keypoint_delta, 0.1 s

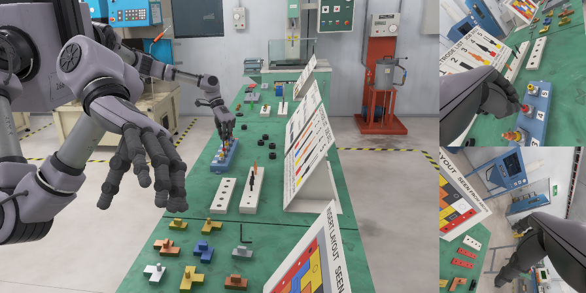R -115 223 382, -9 82 -57, 89 -19 -41, 96, tips 15 -12 123, 26 105 124, 5 106 125, -16 106 122, -40 102 103. L -16 546 1448, -1 100 -5, -55 3 83, 5, tips 14 -35 125, 21 -56 126, 5 -53 125, -12 -43 55, -28 -40 51. Base. Camera 666, -2 38 93, 100 6 0

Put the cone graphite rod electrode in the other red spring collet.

L500508500503500496497500504t502488497i499510497m500503499r500500500l500500500
